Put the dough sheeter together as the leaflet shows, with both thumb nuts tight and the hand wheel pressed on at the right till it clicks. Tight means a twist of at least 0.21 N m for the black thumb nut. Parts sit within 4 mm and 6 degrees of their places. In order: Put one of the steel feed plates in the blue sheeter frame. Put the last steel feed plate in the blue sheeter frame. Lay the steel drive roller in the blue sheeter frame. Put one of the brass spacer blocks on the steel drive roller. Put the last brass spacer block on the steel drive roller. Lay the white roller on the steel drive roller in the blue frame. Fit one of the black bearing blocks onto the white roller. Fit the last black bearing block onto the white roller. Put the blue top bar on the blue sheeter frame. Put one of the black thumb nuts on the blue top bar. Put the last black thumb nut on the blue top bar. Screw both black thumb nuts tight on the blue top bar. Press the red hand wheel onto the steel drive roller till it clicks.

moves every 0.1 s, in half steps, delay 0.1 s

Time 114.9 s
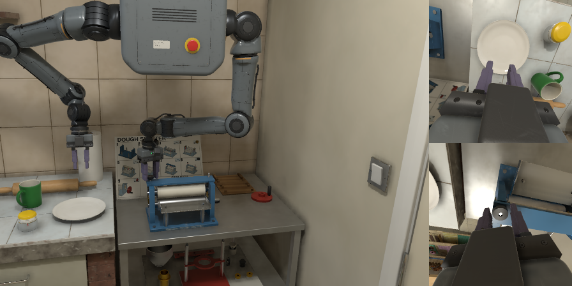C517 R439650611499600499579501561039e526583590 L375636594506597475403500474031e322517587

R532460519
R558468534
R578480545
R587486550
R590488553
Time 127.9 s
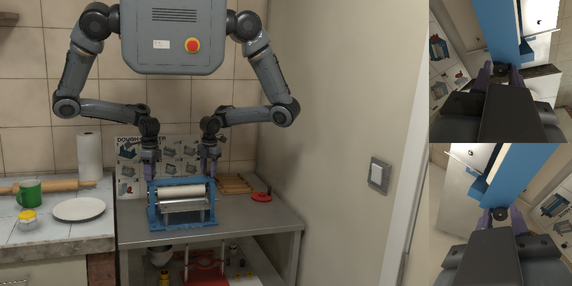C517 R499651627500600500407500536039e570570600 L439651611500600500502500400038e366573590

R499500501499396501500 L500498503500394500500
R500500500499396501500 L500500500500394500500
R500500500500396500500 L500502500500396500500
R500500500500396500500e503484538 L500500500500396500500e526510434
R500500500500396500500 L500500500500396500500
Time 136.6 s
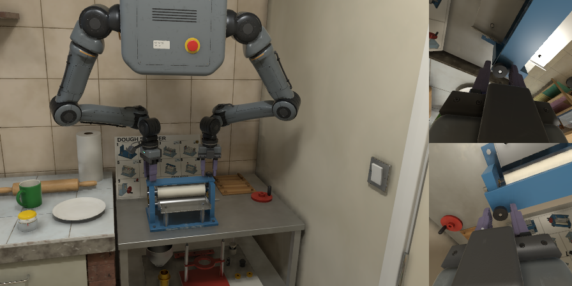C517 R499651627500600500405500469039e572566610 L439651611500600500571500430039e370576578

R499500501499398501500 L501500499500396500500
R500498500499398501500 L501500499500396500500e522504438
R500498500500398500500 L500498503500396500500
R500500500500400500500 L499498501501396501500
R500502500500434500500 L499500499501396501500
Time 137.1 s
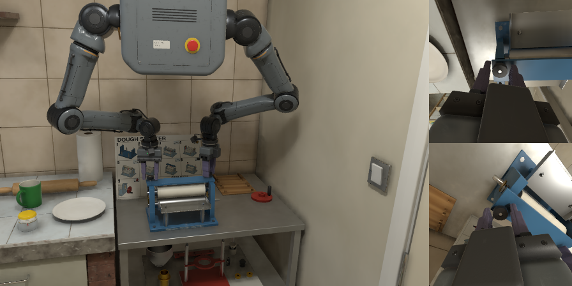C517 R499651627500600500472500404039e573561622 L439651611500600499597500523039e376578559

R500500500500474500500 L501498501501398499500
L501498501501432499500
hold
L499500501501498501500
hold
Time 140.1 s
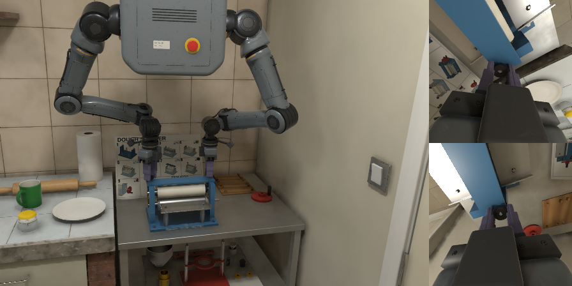C517 R500651627500600500507500600027e560574574 L439651611500600500434500425027e365567605

R496500499500602500500 L500500500500602500500e501474552
R497502500500602500500 L500500500500602500500
R497502500499604501500 L500500500500602500500
R497502500501604501500 L500500500500604500500
R497502500501602501500 L500500500500604500500
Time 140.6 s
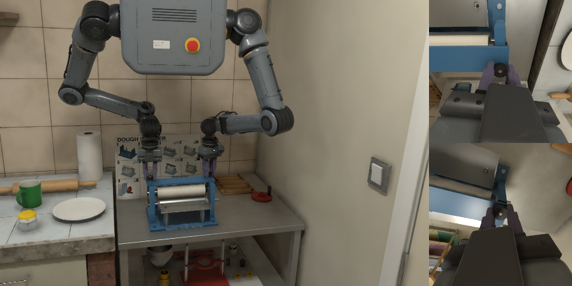C517 R499651627501600500587499549027e555573562 L439651611500600500401500513027e366560618

R497502500499602501500 L500500500500602500500
R497502500500604500500 L500502500500602500500
R499502501501604501500 L500502500500602500500
R499502501501602501500 L500502500500602500500
R499502501500602500500 L500502500500604500500
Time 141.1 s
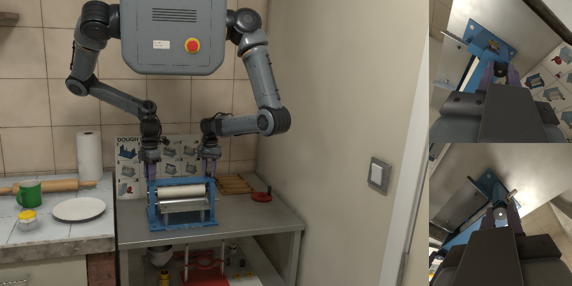C517 R499651627500600500589500455027e551572557 L439651611500600500456500590027e371553630

R499502501500604500500 L500502500500604500500
R500502500500602500500 L500502500500602500500
R500502500500602500500 L500502500500602500500
R500502500500600500500 L500502500500600500500e519480523
R500502500500568500500 L500502500500568500500
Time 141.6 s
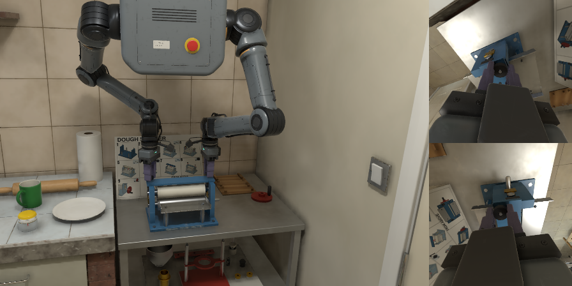C517 R499651627500600500513500401027e544573554 L439651611500600500550500586027e378545640

R500502500500526500500
L500502500500504500500
hold
R500500500500500500500
hold
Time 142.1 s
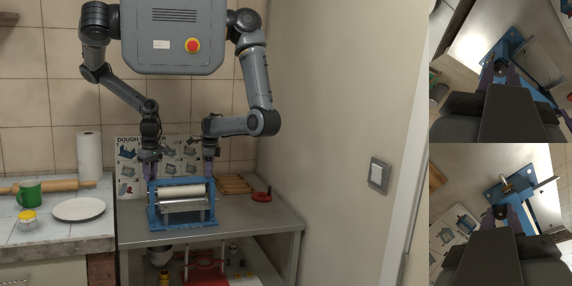C517 R499651628500600500491500400027e543573554 L439651611500600500567500574027e379545640

hold
hold
R500500500500500500515 L500502500500498500514
R500500500500500500512 L500502500500498500512
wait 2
R500500500500498500500
R500500500500472500500 L503498500500472500500
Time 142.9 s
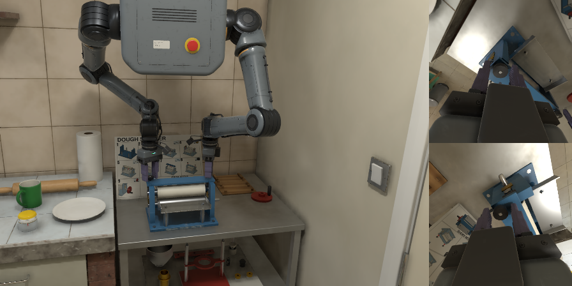C517 R499651627500600500492500400039e543573554 L439651611500600500567500574039e378545640

R500500500500430500500 L503498500500430500500
R501500501500404500500 L500500500500406500500
R501500501501398501500 L500502500500398500500
R500500500501398501500 L500500500500396500500
R500502497500398500500 L500500500500398500500
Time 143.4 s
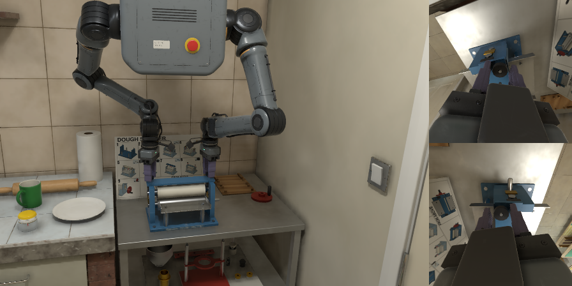C517 R499651628500600500553500415039e547572555 L439651611500600500509500600039e373551633

R500500500500398500500 L500500500501398501500
R500500500500398500500 L500500500501398501500
R500500500500400500500 L500502500500398500500
R499500501500400500500 L499502501500398500500
R499500501497398500500 L500500500500398500500
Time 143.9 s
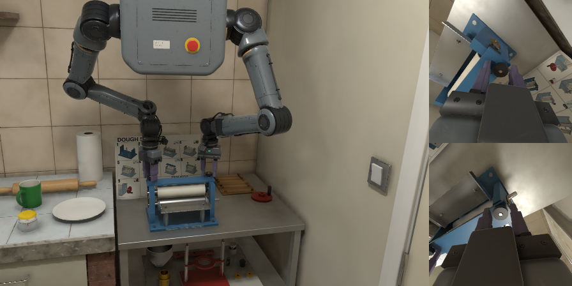C517 R499651628500600501600500507039e554572560 L439651611500600500417500555039e366560619

R500502500497398500500e507508525 L501500499500398500500
R499500499500398500500 L500500500501398501500
R503500500500398500500 L501500501501398501500
R500502500499400501500 L500500500500398500500
R497500500499400501500 L499500501500398500500
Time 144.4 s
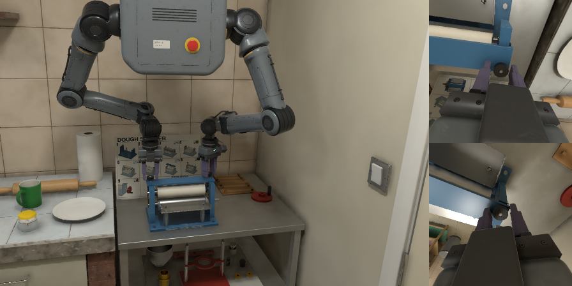C517 R500651628500600500549500587039e558574569 L439651611500600500408500461039e365567606

R499500499500398500500 L500500500500398500500
R500500500500398500500 L501500499500396500500
R500500500499400499500 L500500500500398500500
R500502500499400499500 L500500500500398500500
R500502500500398500500 L500500500500398500500
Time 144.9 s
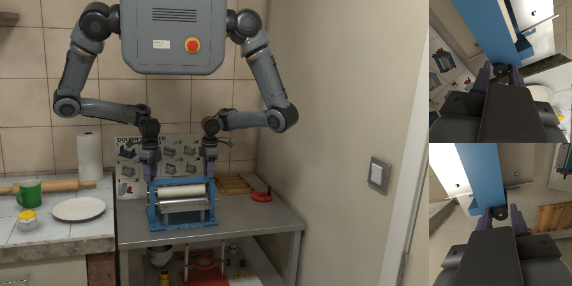C517 R499651627500600500455500589039e565573586 L439651611500600500481500402039e366572591

R503500500500398500500 L503500500500398500500
R501500499499398501500 L501500501500398500500
R499500499499400501500 L500500500500398500500
R500500500500398500500 L500500500500398500500e523514437
R500500500500398500500 L501500499500398500500
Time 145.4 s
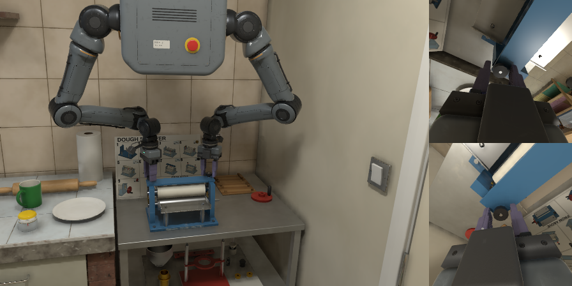C517 R499651627500600500401500513039e572568605 L439651611500600500571499430039e371577574

R499500501500398500500 L501500501501398501500
R500500500500398500500e503484541 L500500500500398500500
R500500500500398500500 L500500500500398500500
R500500500499398501500 L499498501500398500500
R500500500500398500500 L501498501500400500500e503494467
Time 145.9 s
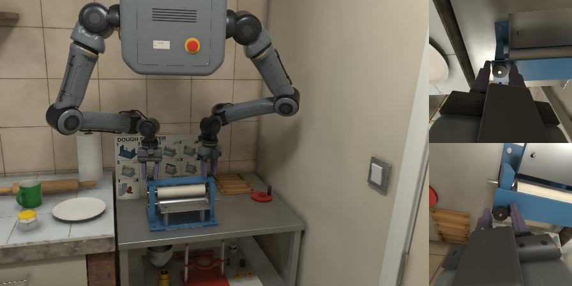C517 R499651627500600500434500424039e573564617 L439652611500600499598500521039e377577557

R500500500500398500500 L500500500501398501500
R500500500499398499500 L499500501501398501500
R501500501499398499500 L500498500501400499500
R500500500500398500500 L500498500501400499500
R500500500500398500500e498486528 L500500500500400500500
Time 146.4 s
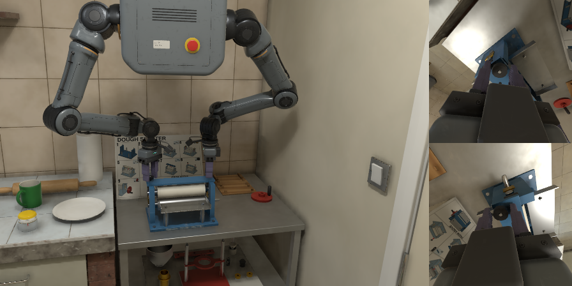C517 R499651628500600500526500403039e572559628 L439651611500600500538500593039e378576549

R500500500499424501500 L501500501500426500500
R500500500499466501500 L500500500501468501500
hold
L499500501500500500500
hold
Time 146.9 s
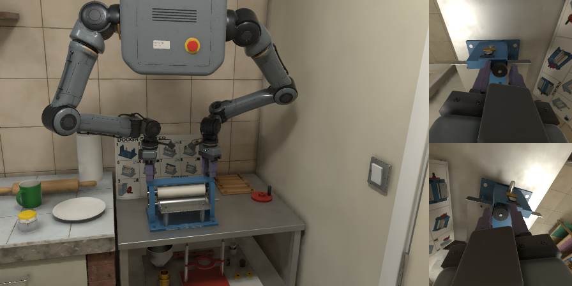C517 R499651628500600500565500424039e572557630 L439651611500600500494500600039e378575548

hold
R500500500500500500461 L500500500500502500461
hold
L500500500
hold
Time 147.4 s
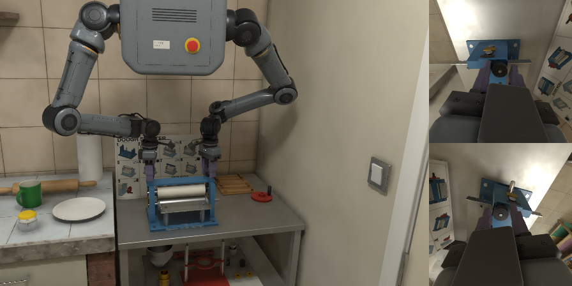C517 R499651628500600500565500424039e572557630 L439651611500600500495500600039e378575548

hold
hold
R500500500
R500500500500528500500 L500500503501526501500
R500500500500572500500 L500500503503570500500
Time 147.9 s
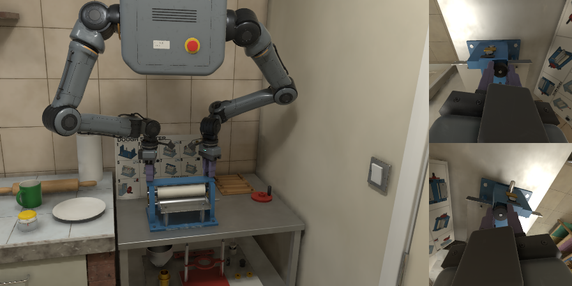C517 R499651628500600500565500424027e572557630 L439651611500600499495501600027e378575548

R500500500500598500500 L501500501501598499500
R500500500500604500500 L501500501501606499500e491504530
R500500500500606500500 L501500501501606499500
R500500500500606500500 L501500501501606499500
R500500500500604500500e498522458 L501500501501608499500
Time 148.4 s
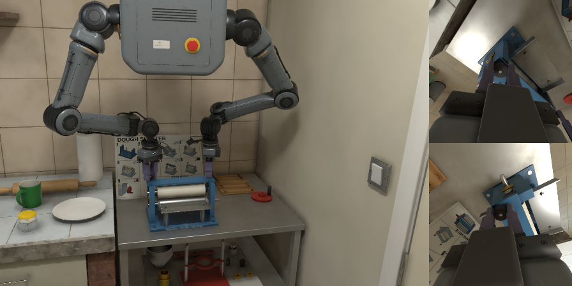C517 R499651628500600500475500403027e573562620 L439651611500600499578501563027e377577555

R500500500500604500500 L501500501501608499500
R500500500500606500500 L501500501501606499500e484502553
R500500500500606500500 L501500501501606499500
R500500500500606500500 L501500501501606499500
R500500500500606500500 L501500501500608500500e473492576
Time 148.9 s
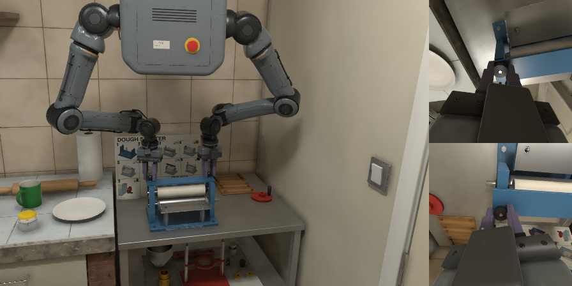C517 R499651628500600500405500469027e572567608 L439651611500600500595500467027e373578569

R500500500500604500500 L501500501500608500500
R500500500500604500500e482522440 L501500501500606500500
R500500500500606500500 L501500501500606500500
R499500499500606500500 L501500501499608499500
R497500500500604500500 L501500501500606500500
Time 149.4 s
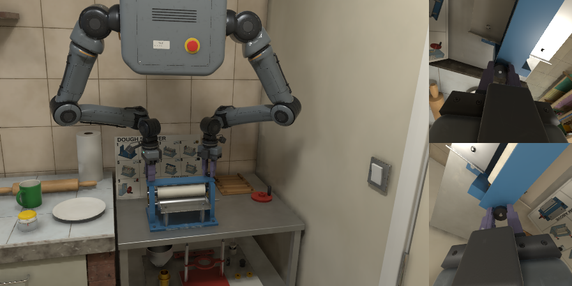C517 R499651627500600500423500564027e568572592 L439651611500600500523500403027e367574588

R497500500500604500500 L501500501500606500500
R497500500500604500500 L501500501500606500500
R500500500500604500500 L501500501500606500500
R500500500500606500500 L501500501500606500500
R500500500500606500500 L501500501500606500500
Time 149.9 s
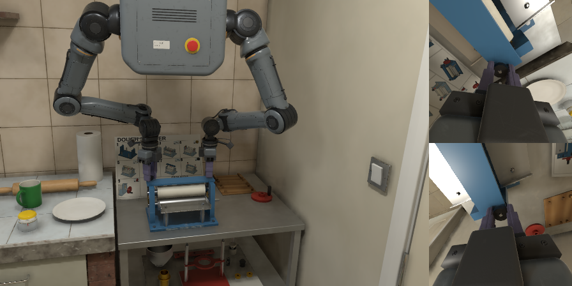C517 R499652628500600500513500599027e559575573 L439652611500600500430500429027e365568603

R500500500500606500500 L501500501500606500500e502472557
R500500500500604500500 L501500501500606500500
R500500500500604500500 L501500501500606500500
R500500500500604500500 L501500501500606500500
R500500500500606500500 L501500501500606500500
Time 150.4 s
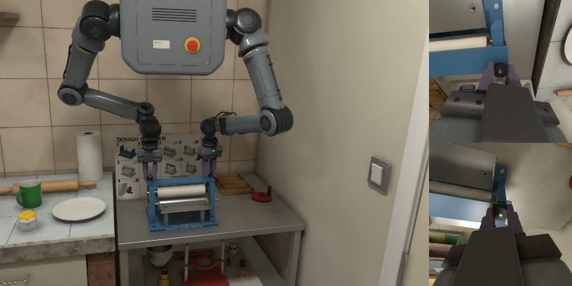C517 R499652628500600500591500542027e554573561 L439652611500600500402500522027e366561617

R500500500500606500500 L501500501500604500500
R500500500500604500500 L501500501500604500500
R500500500500604500500 L501500501500606500500
R500500500500606500500 L501500501500606500500
R500500500500606500500 L501500501500604500500
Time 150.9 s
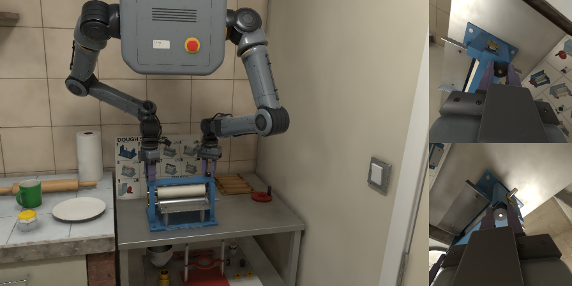C517 R499652627500600500584500446027e549572556 L439652611500600500466500594027e371553630

R500500500500604500500 L501500501500604500500
R500500500500604500500 L501500501500606500500
R500500500500606500500 L501500501500606500500
R500500500500604500500 L500500500500604500500
R500500500500576500500 L500500500500578500500
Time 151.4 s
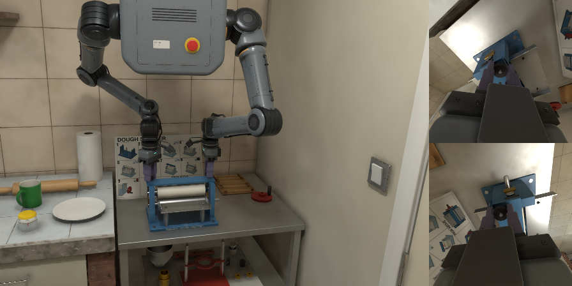C517 R499652628500600500499500400027e541573553 L439652611500600500561500579027e380544641

R500500500500534500500 L500500500500534500500
hold
hold
R500500500500500500515 L501500501501500499515
R500500500500500500512 L501500501500500500512
hold
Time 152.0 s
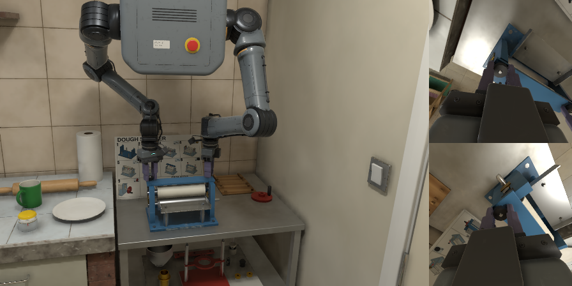C517 R499652628500600500474500403027e539573553 L439652611500600500579500561027e382543643

hold
L500500500
hold
R500500500500490500500 L500500500500490500500
R500500500500452500500 L500500500500452500500
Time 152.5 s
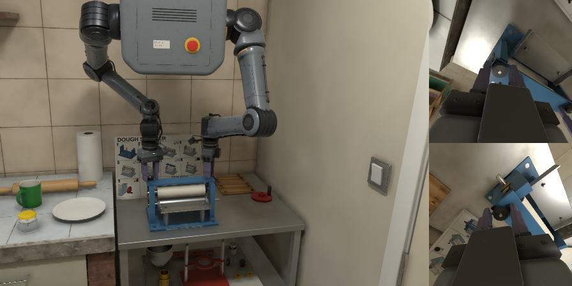C517 R499652627500600500475500403039e540573553 L439652611500600500578500562039e381543642

R500500500500414500500 L501500499500416500500
R500500500500400500500 L500500497500400500500
R500500500500398500500 L500500500500398500500
R497500500500398500500 L499502501500398500500
R499500501500398500500 L500502500501398501500
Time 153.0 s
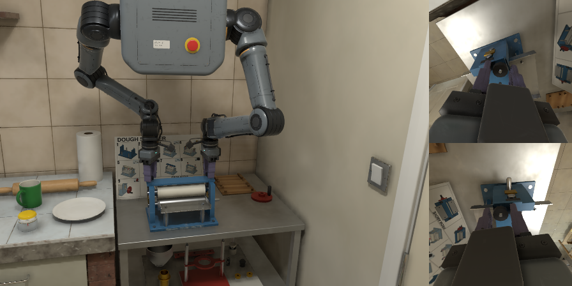C517 R499652627500600500555500416039e548572556 L439652611500600499508501600039e372551632

R500500500500398500500 L500500500501398501500
R500498500499398501500 L500500500500396500500
R499498501499400501500e512502514 L500500500500396500500
R497500500500400500500 L500500500500398500500
R503502500500398500500 L501500501500398500500
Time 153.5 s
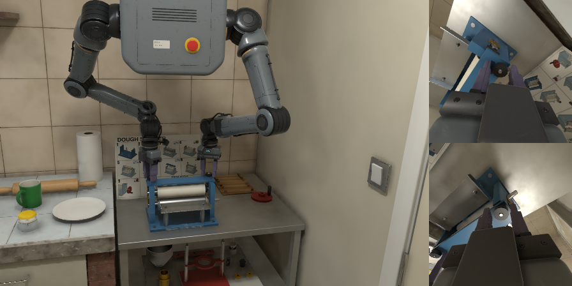C517 R499652628500600500600500499039e554572560 L439652611500600499421500561039e367559620

R500500500499398501500 L500500500501398501500
R500500500499398501500 L499502499501398501500
R500500500500398500500 L500500500500398500500
R500500500500398500500 L501500501500398500500
R500502500499398499500 L500500500500398500500
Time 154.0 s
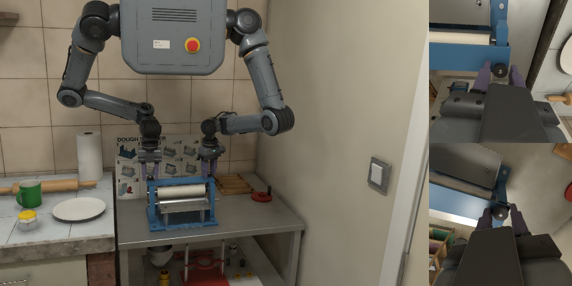C517 R499652628500600501556500583039e558574569 L439652611500600500405500469039e365566607

R500502500499400499500 L501500499500398500500
R500500500500400500500 L500500500500398500500
R500500500500398500500 L501500501501396501500
R500500500499398501500 L500500500501398501500
R500500500497398500500 L500500500500398500500e508518450
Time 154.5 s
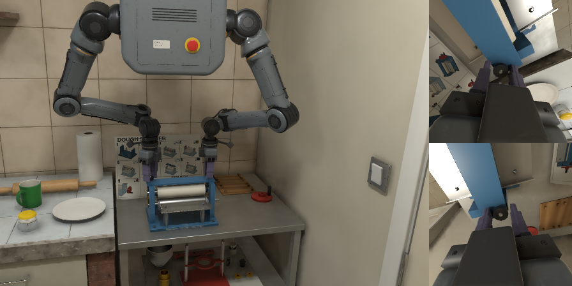C517 R499652628500600501462499593039e566573586 L439652611500600500473500404039e366572592

R501502499499400499500 L500500500500398500500
R500502500500400500500 L500500500500398500500
R501500499500398500500 L501500499500398500500
R500500500500398500500 L500500500500398500500
R500500500499398501500 L500500500500398500500
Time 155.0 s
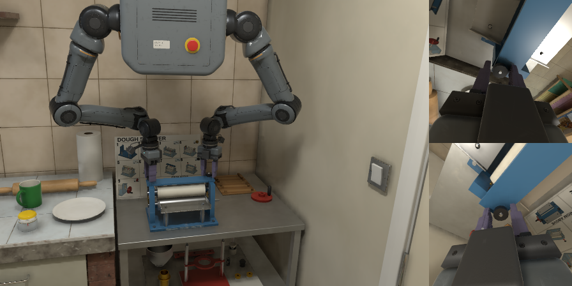C517 R499652627500600500402500520039e572568604 L439652611500600500565500424039e371577576

R500500500499398501500 L500500500500398500500
R500500500500398500500 L500500500500398500500
R497500500500398500500e502486540 L500498500501398501500e509498452
R500500500500398500500 L500498500501398501500
R500500500500398500500 L500500503500398500500
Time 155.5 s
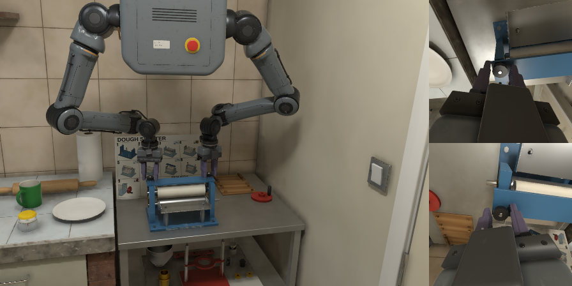C517 R499652627500600500429500430039e573563617 L439652611500600500599500513039e376577559

R500498500500408500500 L501500501501400499500
R500498500500446500500 L501498501503400500500
L499500501501400501500
R500502500497498500500 L501500499500398500500
L500498500501408499500
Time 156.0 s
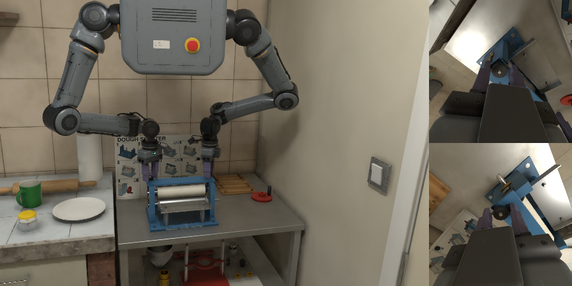C517 R499652627500600500475500403039e573561622 L439652611500600499545501589039e378576550

L499500501500448500500
L499500501501484501500
L501500501
hold
hold
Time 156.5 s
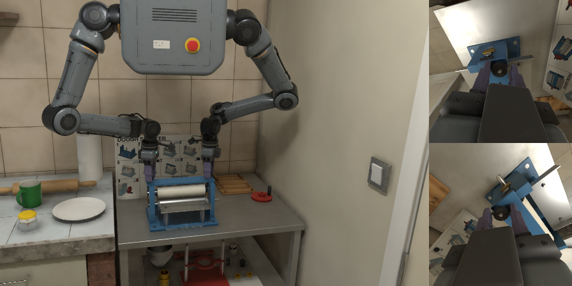C517 R499652628500600499475499403039e573561622 L439652611500600500512500599039e377575549

R501500499500500500461 L500500500500500500461
hold
hold
hold
hold
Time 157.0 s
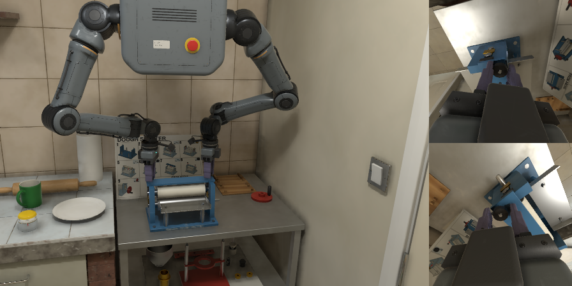C517 R499652627500600499475499403037e573561622 L439652611500600500512500599027e377575549

hold
R500498500500510500500 L501500501500512500500
R500498500500548500500 L501500501500550500500e498504511
R500498500500586500500 L501500501500586500500
R500498500500602500500e498520455 L501500501500602500500e495506526
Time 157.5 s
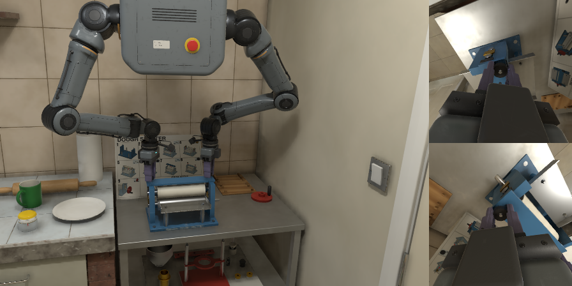C517 R499652627500600499451500413027e573563618 L439652611500600500537500593027e377576551

R500498500501604499500 L501500501500606500500
R500498500501604499500 L501500501500606500500
R500500500500604500500 L501500501500606500500e493506540
R500500500500604500500 L501500501500606500500
R500500500501604499500 L501500501500606500500e488502554
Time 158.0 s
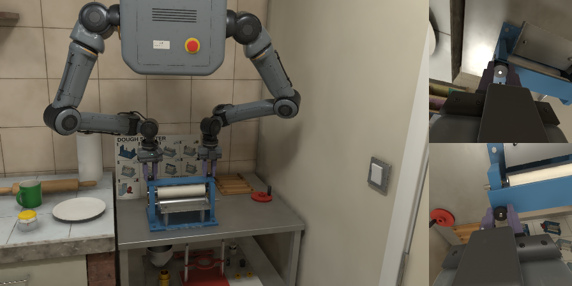C517 R499652627500600500400500493027e572568606 L439652611500600500598500520027e374577561

R500500500500604500500e483520438 L501500501500606500500
R500500500500604500500 L501500501500606500500
R500500500500604500500 L501500501500606500500e479492573
R500500500500604500500 L501500501500606500500
R499500501500606500500 L501500501500606500500
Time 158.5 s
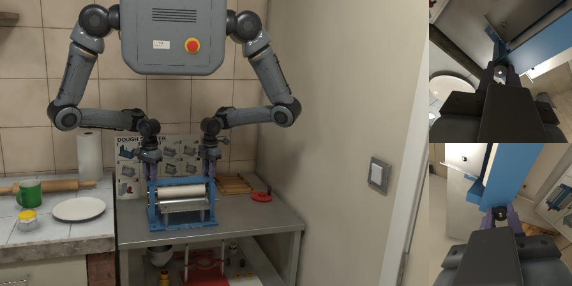C517 R499652628500600500440500580027e567572588 L439652611500600500570500429027e369576579

R500500500500604500500 L501500501500606500500
R499500499500604500500 L501500501500606500500
R499500499500604500500 L501500501500606500500
R500500500500604500500 L501500501500606500500
R500500500499604501500 L501500501500606500500
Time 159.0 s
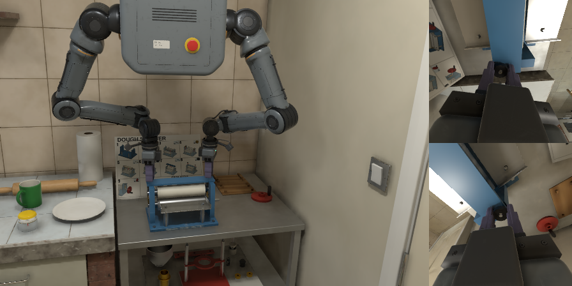C517 R499652628500600501535499594027e559574570 L439652611500600500478500402027e365571596

R500500500499604501500 L501500501500606500500e495476561
R500500500500604500500 L501500501500604500500
R500500500500602500500 L501500501500604500500
R500500500499604501500 L501500501500606500500
R500500500499604501500 L501500501500604500500
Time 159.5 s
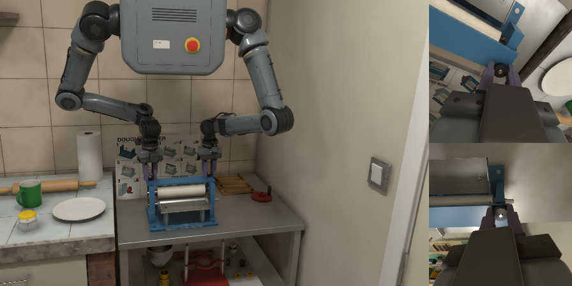C517 R499652628500600500598500522027e554573560 L439652611500600500406500466027e365565610

R500500500500604500500 L501500501500604500500
R500500500500604500500 L501500501500604500500
R500500500500604500500 L501500501500604500500
R500500500500602500500 L501500501500604500500
R500500500500602500500 L501500501500604500500
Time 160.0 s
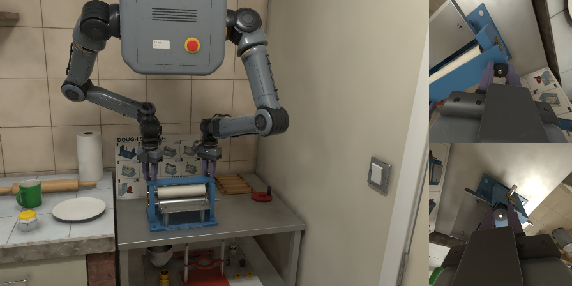C517 R499652628500600500571500429027e548572556 L439652611500600500420500560027e368558623

R500500500500604500500 L501500501500604500500
R500500500500598500500e477504492 L501500501500600500500e522468547
R500500500500578500500 L501500501500580500500
R500500500500560500500 L501500501500562500500
R500500500500550500500 L501500501500550500500
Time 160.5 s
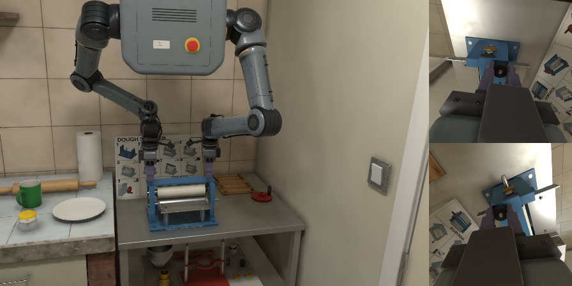C517 R499652628500600500493500400027e542573554 L439652611500600500493500600027e373551633

R500500500500542500500 L500500500500544500500
R500500500500538500500 L500500500500540500500
R500500500500536500500 L500500500500536500500
R500500500500536500500 L500500500500536500500
R500500500500532500500 L500500500500532500500
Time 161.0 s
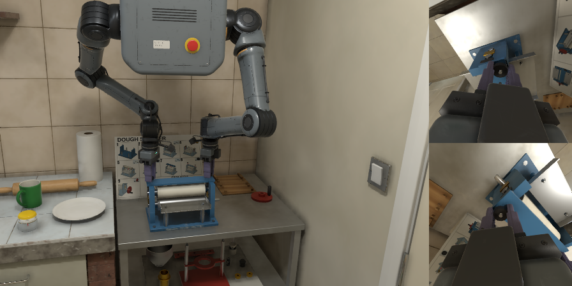C517 R499652627500600500462500407027e539574553 L439652611500600500526500597028e376548637

R500500500500520500500 L500500500500520500500
hold
R500500500500504500500 L501500501
hold
hold
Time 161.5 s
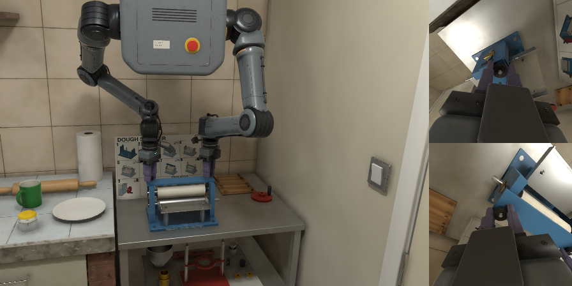C517 R499652627500600500449500414028e537574553 L439652611500600500539500592028e377547638

hold
hold
hold
R500500500500502500515 L503500503501500499514
R500500500500502500511 L503500503501500499510
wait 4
